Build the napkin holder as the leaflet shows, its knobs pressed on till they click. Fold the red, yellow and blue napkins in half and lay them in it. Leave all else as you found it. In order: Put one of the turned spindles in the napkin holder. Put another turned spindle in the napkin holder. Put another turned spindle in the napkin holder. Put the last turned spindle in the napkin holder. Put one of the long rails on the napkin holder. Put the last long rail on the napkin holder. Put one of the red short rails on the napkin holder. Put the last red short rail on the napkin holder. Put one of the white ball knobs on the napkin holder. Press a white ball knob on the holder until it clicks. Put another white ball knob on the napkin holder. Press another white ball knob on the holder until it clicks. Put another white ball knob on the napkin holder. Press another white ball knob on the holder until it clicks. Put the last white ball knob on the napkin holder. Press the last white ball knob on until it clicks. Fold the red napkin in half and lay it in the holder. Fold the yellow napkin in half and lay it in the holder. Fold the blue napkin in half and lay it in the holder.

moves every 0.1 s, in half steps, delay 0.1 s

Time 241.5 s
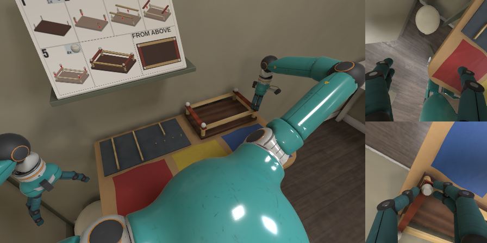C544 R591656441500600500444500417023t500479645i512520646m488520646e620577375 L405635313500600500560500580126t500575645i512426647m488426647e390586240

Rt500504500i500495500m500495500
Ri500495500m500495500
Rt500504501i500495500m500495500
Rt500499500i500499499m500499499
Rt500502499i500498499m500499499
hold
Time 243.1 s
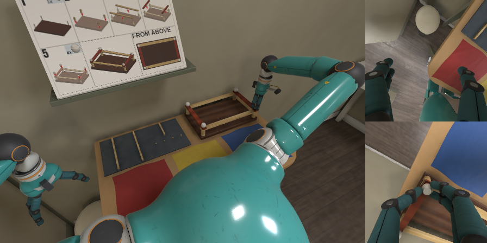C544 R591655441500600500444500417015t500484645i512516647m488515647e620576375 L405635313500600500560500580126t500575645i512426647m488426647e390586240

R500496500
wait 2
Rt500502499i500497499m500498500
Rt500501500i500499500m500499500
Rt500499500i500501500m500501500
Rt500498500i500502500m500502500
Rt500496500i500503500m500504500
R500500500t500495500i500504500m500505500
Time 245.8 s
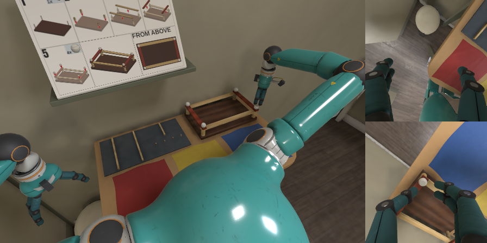C544 R590643438500600500461500408032t500475645i512524647m488524647e620573370 L405635313500600500560500580126t500575645i512426647m488426647e390586240

R498494496498494500500
hold
R500500500500500500500
hold
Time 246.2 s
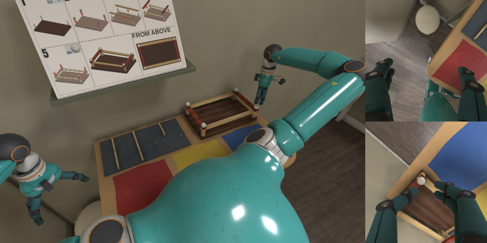C544 R589642437500600500464500407032t500475645i512524647m488524647e620573370 L405635313500600500560500580126t500575645i512426647m488426647e390586240

R500500500
R498500500
R494500502 B499499499
R490502502 B498497498
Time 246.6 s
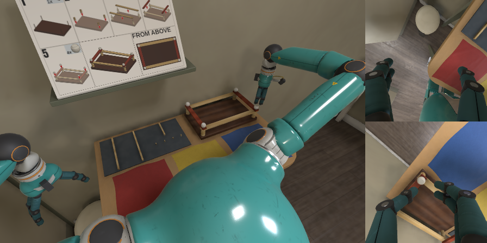C544 R589642437500600500464500407032t500475645i512524647m488524647e620573370 L405635313500600500560500580126t500575645i512426647m488426647e390586240

R488502501 B498496497
R484500501500498500500 B498495497
R478500503 B497494497
R474500505500498500500 B496493496
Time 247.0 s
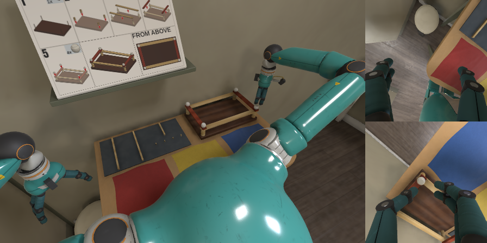C544 R589642437500600500464500407032t500475645i512524647m488524647e623574371 L408635314500600500561500579126t500575645i512426647m488426647e392586241

R474500503 B496493495
R470500504500498500500 B496492494
R464500504500496500500 B495491494
R462502507 B495490493
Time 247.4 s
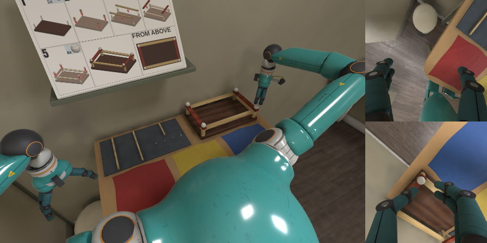C544 R589642437500600500464500407032t500475645i512524647m488524647e626576373 L412635316500600500562500578126t500575645i512426647m488426647e394586243

R462500505500498502500 B494489493
R458500505500496502500 B494488492
R454500506500496500500 B494487492
R452500506 B493487491
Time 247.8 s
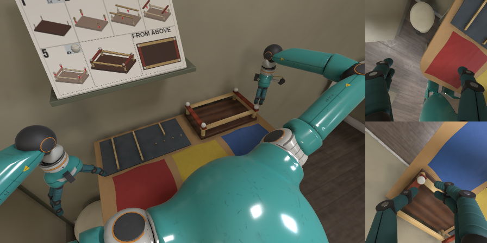C544 R589642437500600500464500407032t500475645i512524647m488524647e634580378 L419635319500600500564500577126t500575645i512426647m488426647e400586247

R450502507500498500500 B493487491
R450500505500496500500 B493486491
R448500506500496500500 B493485491
R449502508500496500500 B492485491
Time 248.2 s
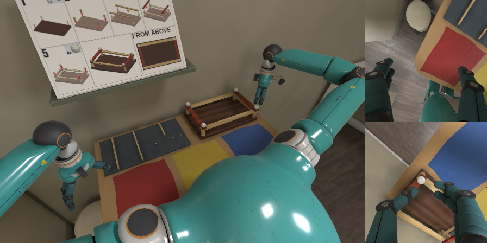C544 R589642437500600500464500407032t500475645i512524647m488524647e641587383 L426635323500600500566500575126t500575645i512426647m488426647e405586251

R447502509500496502500 B492485490
R444500505500496502500 B492485490
R444500506500496500500 B492485490
R444500506500496500500 B492485490
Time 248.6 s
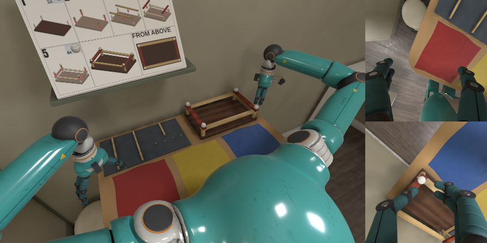C544 R589642437500600500464500407032t500475645i512524647m488524647e645593388 L434635325500600500568500573126t500575645i512426647m488426647e410586254

R446500506500496500500 B492485490
R446500507500496500500e466524538 B493485491
R446502507500496500500e464520537 B493485491
R448502507500496500500 B493486490
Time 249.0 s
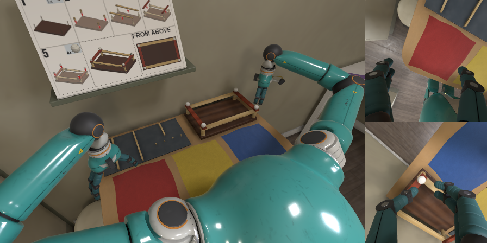C544 R589642438500600500464500407032t500475645i512524647m488524647e649601396 L443635329500600500571500571126t500575645i512426647m488426647e418586259

R450502505500496500500 B492486490
R450500506 B492486491
R452500506500496500500 B493487492
R454500505 B494488492
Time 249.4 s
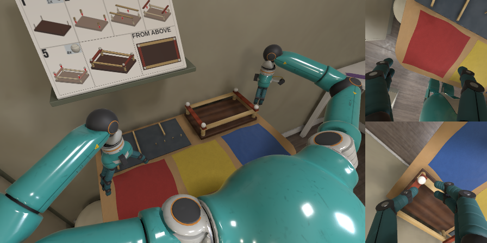C544 R590642437500600500464500407032t500475645i512524647m488524647e650605400 L451635332500600500573500569126t500575645i512426647m488426647e424586263

R456500505500498500500 B494488492
R460500505500498500500 B494489493
R464500504500496500500 B495490493
R466500504 B495490494
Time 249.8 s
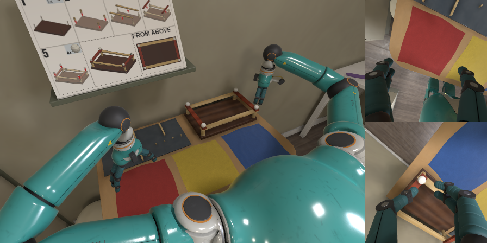C544 R590642437500600500464500407032t500475645i512524647m488524647e651607402 L458635334500600500574500567126t500575645i512426647m488426647e429586265

R468500505500498500500 B496491494
R472500503 B496492495
R476500502500498500500 B496493496
R478500501 B497494496
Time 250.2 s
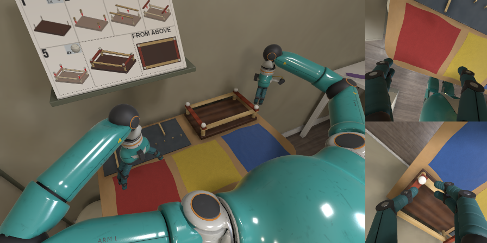C544 R590642437500600500464500407032t500475645i512524647m488524647e651608403 L462635335500600499575500566126t500575645i512426647m488426647e432586267

R482500503 B498495497
R486500503500498500500 B498496497
R490500503
R494500500 B499499499
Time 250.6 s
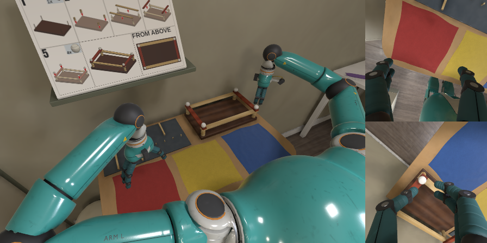C544 R590642438500600500464500407032t500475645i512524647m488524647e651609404 L465635336500600500576500565126t500575645i512426647m488426647e434586268

hold
hold
hold
R494500493500498500500t500492500i500508500m500509500 L498502501500498500500t500492500i500509500m500509500
R486502485500496500500t500489500i500511500m500512500e498492501 L496504499500494500500t500488500i500512500m500512500
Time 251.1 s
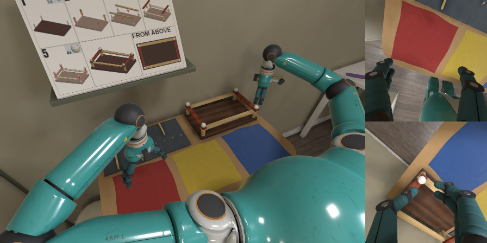C544 R589642438500600500464500407032t500475645i512524647m488524647e651609404 L465635336500600500576500565126t500575645i512426647m488426647e434586268

R475502476500494500500t500490500e496482501 L491508498500490500500t500489500i500511500m500511500
R467502469500492500500i500506500e492478502 L489510497500486500500t500491499i500511499m500511499
R458504459500490500500e488474503 L487512497500484500500t500493500i500511500m500511500
R450504451501488502500e483472505 L485514498500482500500t500494500i500511500m500511500
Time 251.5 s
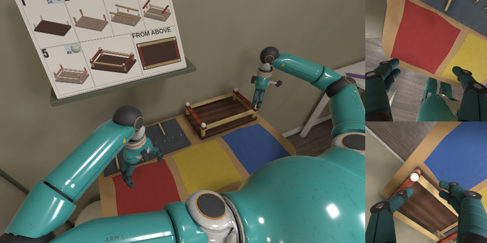C544 R584643432500600500469500405053t500464646i512535647m488535647e649604404 L463637335500600500570500572102t500561646i512442647m488442647e435585266

R444504444500488500500e473484509 L482516496500478500500t500494500i500512500m500512500
R439504440498486501500 L481516497500476500500t500493500i500512500m500512500
R436506438498484501500 L481516497500476500500t500493500i500512500m500512500
R437506440500484500500 L482518494500476500500t500492500i500511500m500511500
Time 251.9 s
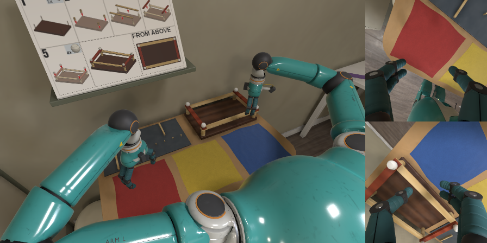C544 R571644419500600500479500402054t500464646i512535647m488535647e641603407 L459641335500600499557500582081t500553646i512455647m488455647e436584263

R438506438501486502500 L482516496500476500500t500491500i500505500m500505500
R438506438501486502500 L481516497500478500500t500491500i500504500m500504500
R436504438498484501500e439488510 L481518497500478500500t500491500
R436504438498484501500e438474506 L482518496501476502500t500501500i500502500m500502500
